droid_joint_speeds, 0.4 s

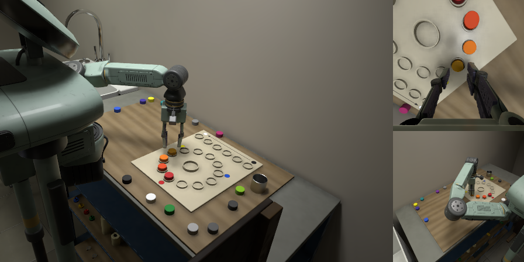R joints -70 107 68 125 63 97 74, 576 12 69, 0 0 -100, -71 71 0, 38. Torso joints 579. Base. Camera -62 -680 678, 64 58 -51, 71 -70 9

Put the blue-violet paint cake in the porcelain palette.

[-0.25, -0.07, 0.07, -0.39, 0.17, 0.14, 0.65, 0.64, 0.001, 0.000, 0.000, 0.000]
